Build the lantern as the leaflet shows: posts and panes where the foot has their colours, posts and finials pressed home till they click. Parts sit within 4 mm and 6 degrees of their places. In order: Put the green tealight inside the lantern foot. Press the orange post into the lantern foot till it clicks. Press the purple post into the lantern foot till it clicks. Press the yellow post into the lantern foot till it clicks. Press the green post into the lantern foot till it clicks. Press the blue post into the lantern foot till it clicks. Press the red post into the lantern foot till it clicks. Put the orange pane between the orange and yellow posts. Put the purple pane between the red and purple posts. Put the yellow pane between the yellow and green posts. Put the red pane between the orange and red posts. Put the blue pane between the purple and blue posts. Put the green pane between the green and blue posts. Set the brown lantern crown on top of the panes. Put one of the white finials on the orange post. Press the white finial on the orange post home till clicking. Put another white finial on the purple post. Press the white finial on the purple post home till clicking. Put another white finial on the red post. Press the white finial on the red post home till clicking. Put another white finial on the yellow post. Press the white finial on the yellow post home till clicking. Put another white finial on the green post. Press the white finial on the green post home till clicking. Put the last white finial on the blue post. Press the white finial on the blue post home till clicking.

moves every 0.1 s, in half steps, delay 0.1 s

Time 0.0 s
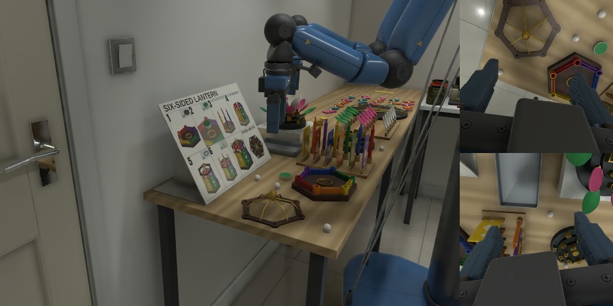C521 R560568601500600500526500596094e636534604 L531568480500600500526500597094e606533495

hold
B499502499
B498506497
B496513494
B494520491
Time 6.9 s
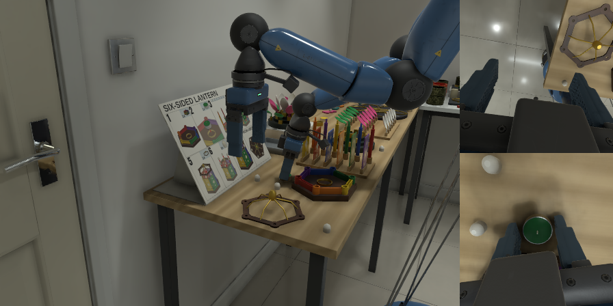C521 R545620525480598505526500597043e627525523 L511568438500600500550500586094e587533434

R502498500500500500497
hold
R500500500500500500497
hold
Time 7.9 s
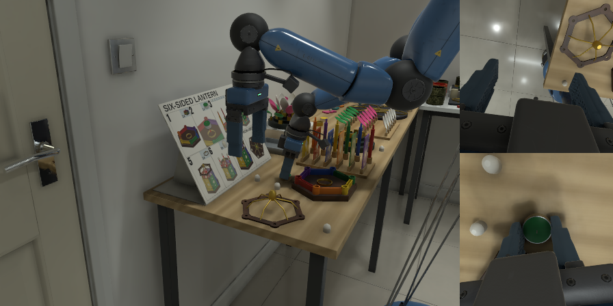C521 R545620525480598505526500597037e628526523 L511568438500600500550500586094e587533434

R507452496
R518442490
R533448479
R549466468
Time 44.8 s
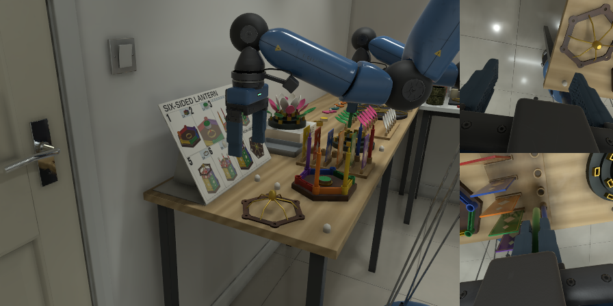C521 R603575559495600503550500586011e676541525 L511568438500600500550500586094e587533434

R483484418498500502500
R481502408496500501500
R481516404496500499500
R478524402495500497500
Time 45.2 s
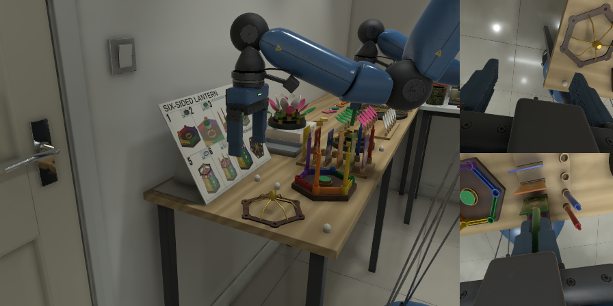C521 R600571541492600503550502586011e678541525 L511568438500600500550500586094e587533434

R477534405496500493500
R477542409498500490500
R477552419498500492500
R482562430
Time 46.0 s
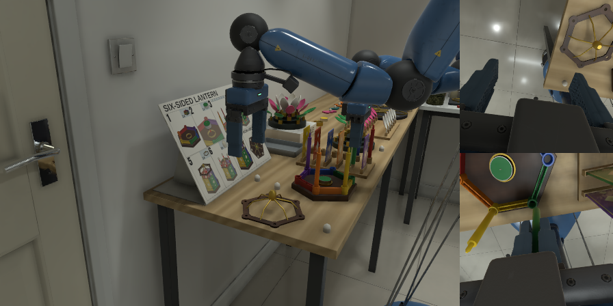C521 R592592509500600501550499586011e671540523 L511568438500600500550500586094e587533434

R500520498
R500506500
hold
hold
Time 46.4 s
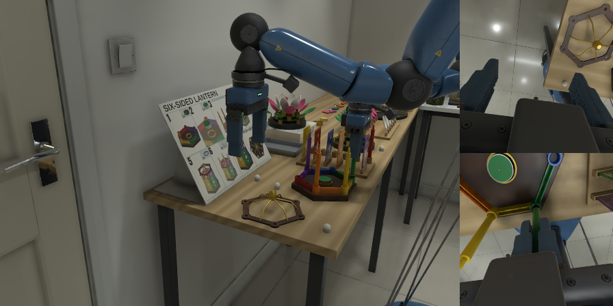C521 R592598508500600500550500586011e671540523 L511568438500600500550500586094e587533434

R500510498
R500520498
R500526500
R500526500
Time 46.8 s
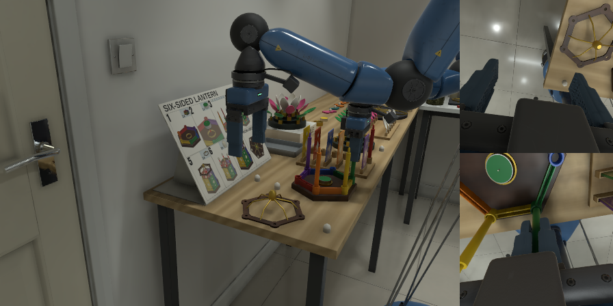C521 R592602507500600500550500586011e671540523 L511568438500600500550500586094e587533434

R500528500
R500528500
R500526500
R500534500
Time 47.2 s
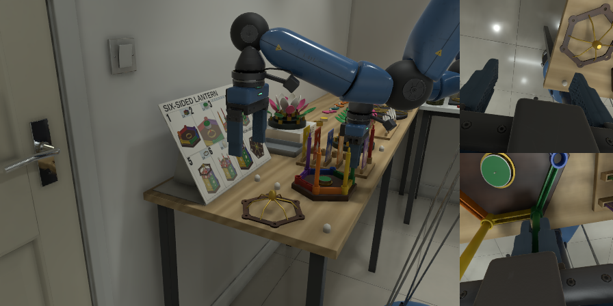C521 R592605507500600500550500586011e670540523 L512567438500600500550500586094e587533434

hold
R500530500
hold
hold
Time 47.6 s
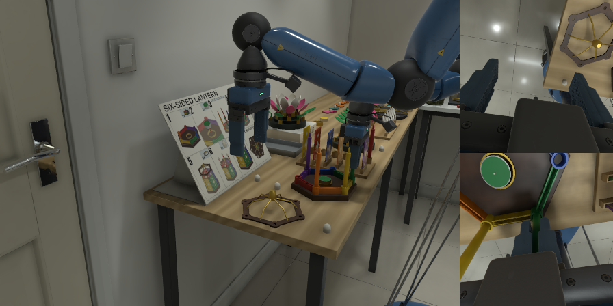C521 R592606507500600501550500586011e670540523 L512567438500600500550500586094e587533434

R502530502500500500519
hold
hold
hold
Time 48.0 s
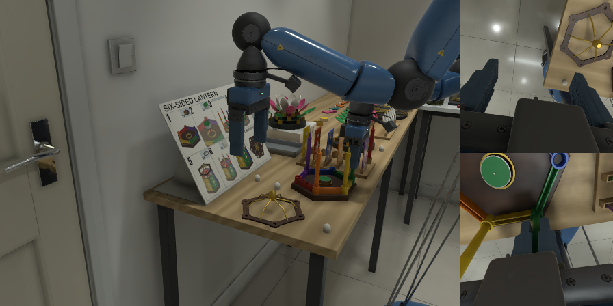C521 R592606507499600501550500586011e670540523 L512567438500600500550500586094e587533434

hold
R504530501
R504528501
R505514503
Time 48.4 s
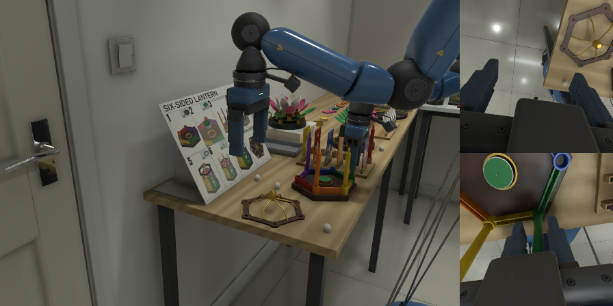C521 R591606507498600500550501586030e670540523 L512567438500600500550500586094e587533434

R505494503
R500456500
R500416500
R502402502
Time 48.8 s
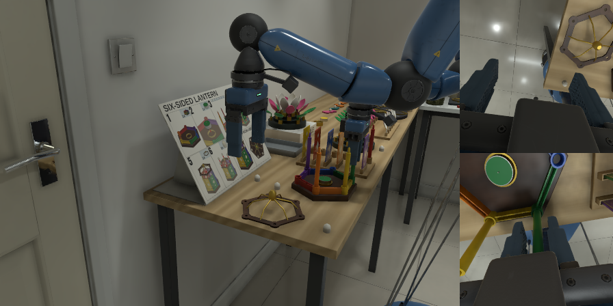C521 R591597507499600501550500586030e671540523 L511568438500600500550500586094e587533434

R506404507
R510422520
R516444540500500498500
R525468564
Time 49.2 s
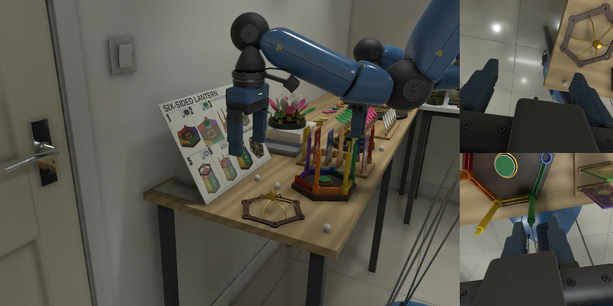C521 R594580512500600500550500586030e671540523 L511567438500600500550500586094e587533434

R531486583
R537502592
R540510596
R540514598
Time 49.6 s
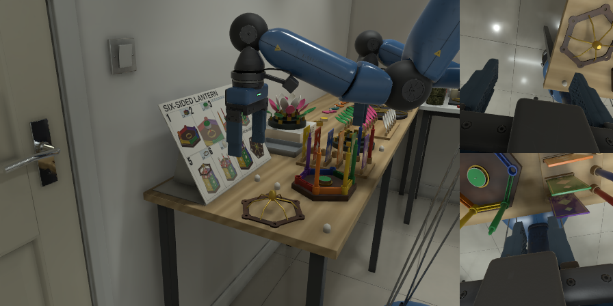C521 R600578529500600500550500586030e676541525 L511568438500600500550500586094e587533434

R540514598
R538514596
R534512589
R526510568
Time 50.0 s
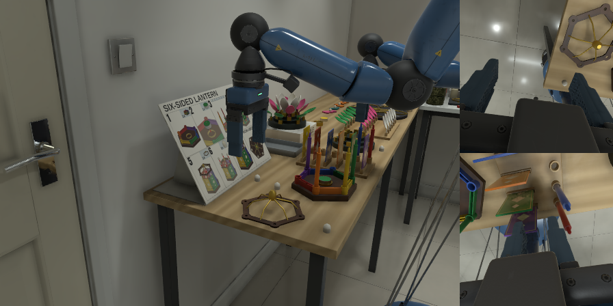C521 R609581550500600500550500586030e682540523 L511568438500600500550500586094e587533434

R517508545
R511504522
hold
hold
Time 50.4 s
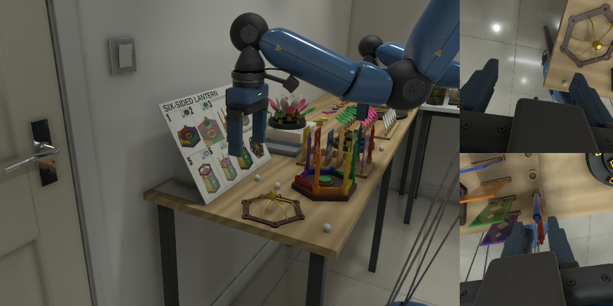C521 R612583558500600500550500586030e682540523 L511568438500600500550500586094e587533434

hold
hold
R498512500
R498528500
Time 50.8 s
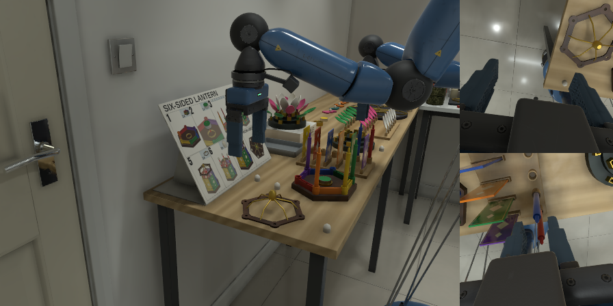C521 R612583558500600500550500586030e682540523 L511568438500600500550500586094e587533434

R500554500
R502574500
R502580500
R500574500
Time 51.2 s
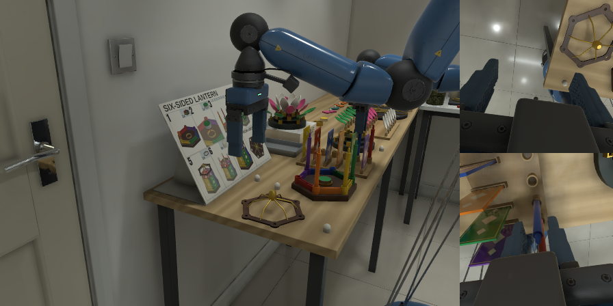C521 R612596558500600500550499586030e683540522 L511568438500600500550500586094e587533434

R500554500
R500532500
R500514500
hold
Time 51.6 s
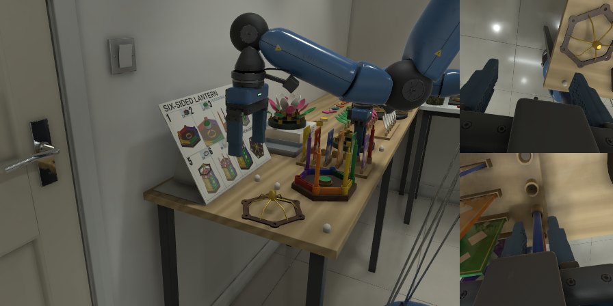C521 R612607558500600500550500586030e683540522 L511568438500600500550500586094e587533434

hold
R502500500498500500470
hold
hold
hold
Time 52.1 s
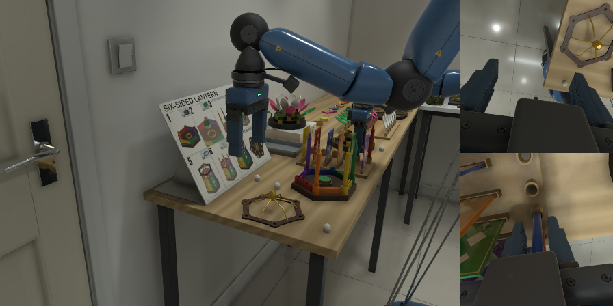C521 R612607558500600500550500586030e683540522 L511568438500600500550500586094e587533434

hold
hold
hold
hold
hold
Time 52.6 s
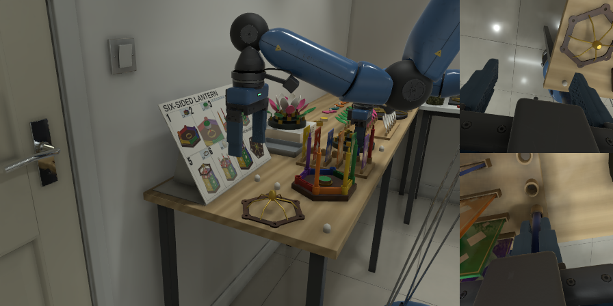C521 R612607558500600500550500586011e683540522 L511568438500600500550500586094e587533434

hold
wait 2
R500484500
R498464500
R498436500
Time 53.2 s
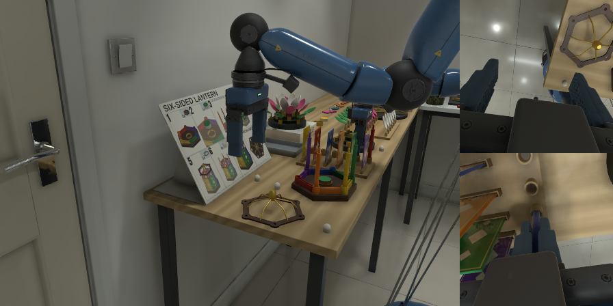C521 R612604558500600500550500586011e683540522 L511568438500600500550500586094e587533434

R498414498
R496408493
R491410486502500502500
R483420475503500504500
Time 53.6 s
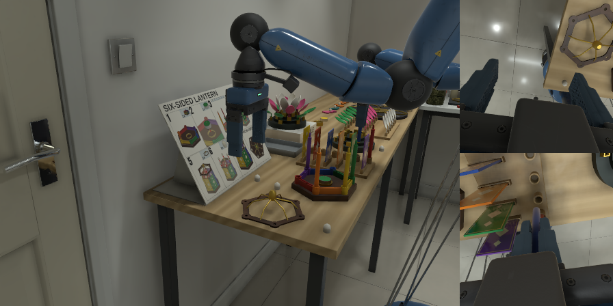C521 R611586557499600500550500586011e682540522 L511568438500600500550500586094e587533434

R472434465501500506500
R460452453501500506500
R449468441499500506500
R441486432
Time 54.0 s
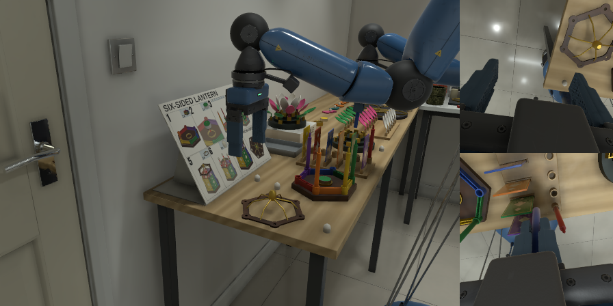C521 R604573548495600502550501586011e679541524 L511568438500600500550500586094e587533434

R437500429
R437516433498500498500
R443530440497500495500
R451550449496500493500
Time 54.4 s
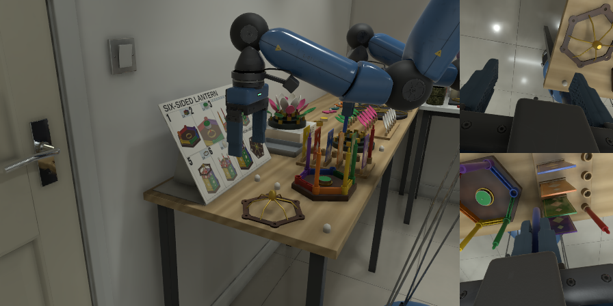C521 R591574533496600501550501586011e670540525 L511568438500600500550500586094e587533434

R459566457496498493500
R472578471
R484582483500500500500
R494566493
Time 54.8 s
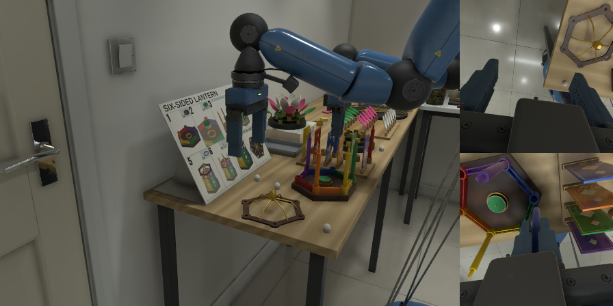C521 R583589525501600500550500587011e662539525 L511568438500600500550500586094e587533434

R500542500
R502520502
hold
R500502500
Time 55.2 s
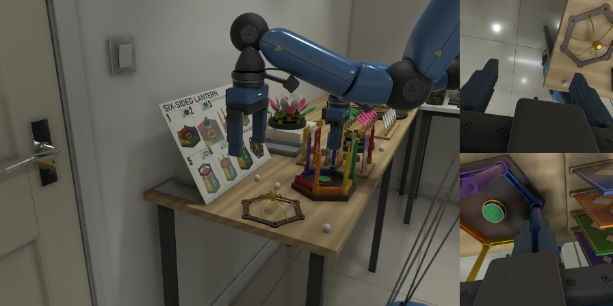C521 R582597525500600500550500587011e662539525 L511568438500600500550500586094e587533434

hold
hold
R500508500
R500520500
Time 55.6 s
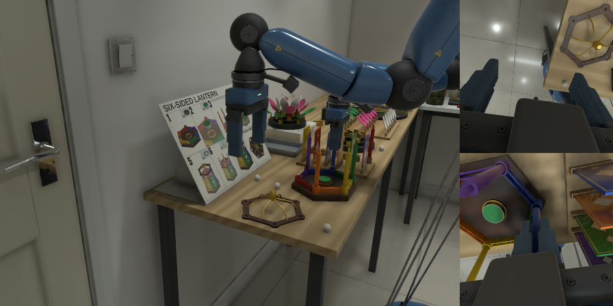C521 R582598525500600500550500587011e662539525 L511568438500600500550500586094e587533434

R500526500
R500528500500502500500
R500530500
R500530500500500500500
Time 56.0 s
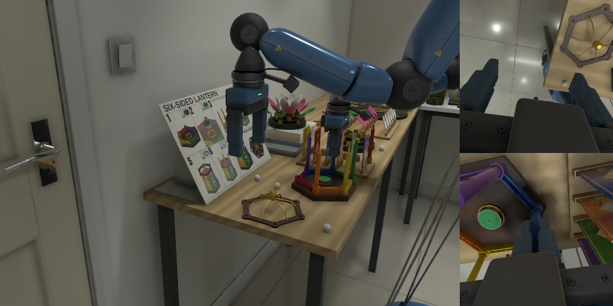C521 R582604525500600500551500586011e662539525 L511568438500600500550500586094e587533434

R500526500
R500534500
hold
R502532500
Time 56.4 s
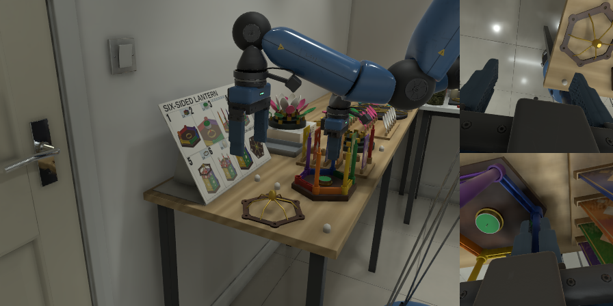C521 R582606525500600501551499586011e661539525 L512567438500600500550500586094e587533434

hold
hold
R504530499498500498519
hold
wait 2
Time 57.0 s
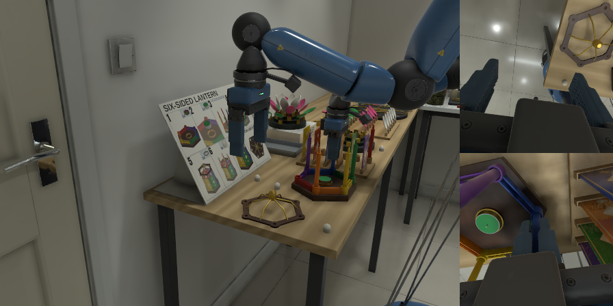C521 R582606525500600501551500586011e661539525 L512567438500600500550500586094e587533434

hold
R504532501
R504528501
R506518501
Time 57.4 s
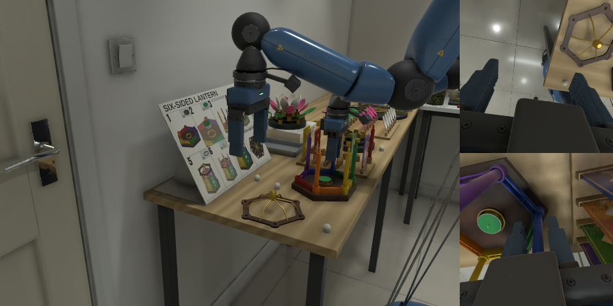C521 R581606524499600500551501586030e661539525 L512567438500600500550500586094e587533434

R504500501
R502464502
R498426502
R502406500
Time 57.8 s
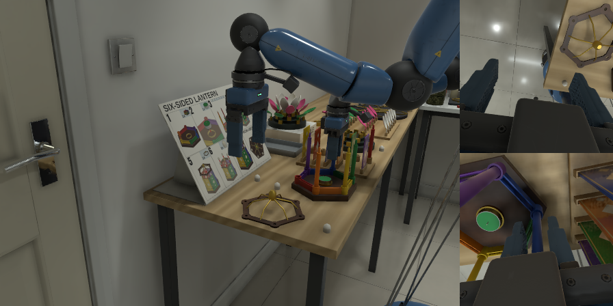C521 R582603525501600499551500586030e662539525 L511568438500600500550500586094e587533434

R506406501
R516420509
R526440519
R541462532
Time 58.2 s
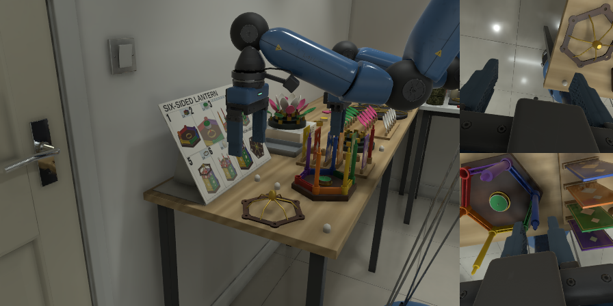C521 R584582526500600500551500586030e663539525 L511567438500600500550500586094e587533434

R558480543
R572496551
R579508556
R581512557
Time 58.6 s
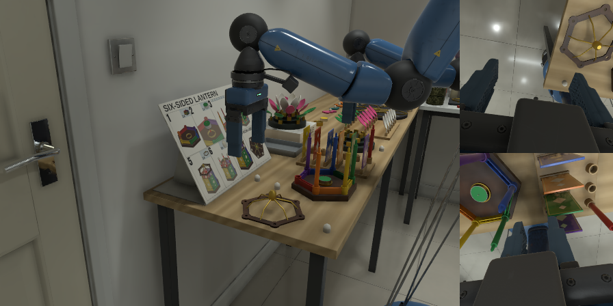C521 R595578534501600499551500586030e671540525 L511568438500600500550500586094e587533434

R579514557
R577514556502500500500
R570514551
R553510538
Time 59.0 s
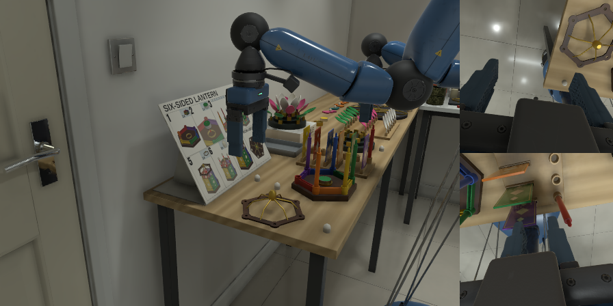C521 R612581547500600499550500586030e686540522 L511568438500600500550500586094e587533434

R533506524
R515502511
hold
R500500502
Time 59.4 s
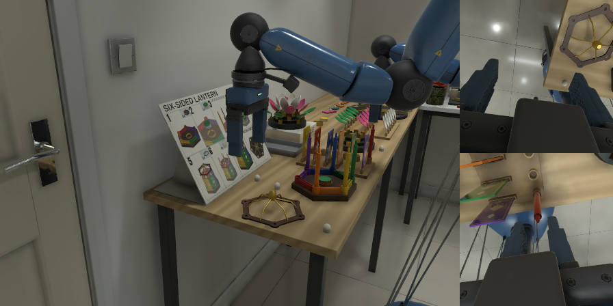C521 R621582553500600500551500586030e691539518 L511568438500600500550500586094e587533434

hold
R500502500
R500514500500500502500
R500528502
R500552502
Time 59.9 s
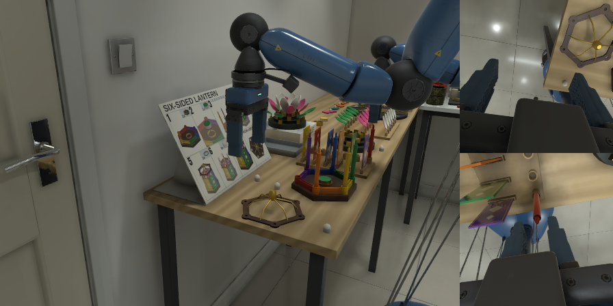C521 R620584553500600500551500586030e691539518 L511568438500600500550500586094e587533434

R500574500
R500580500
R500574500
R500554500
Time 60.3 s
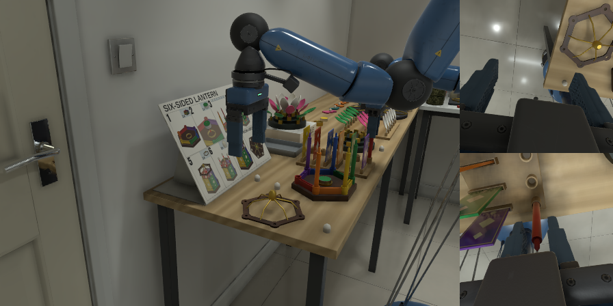C521 R620598553500600500551500586030e692539517 L511568438500600500550500586094e587533434

R502532500
R500514500
hold
R500500500
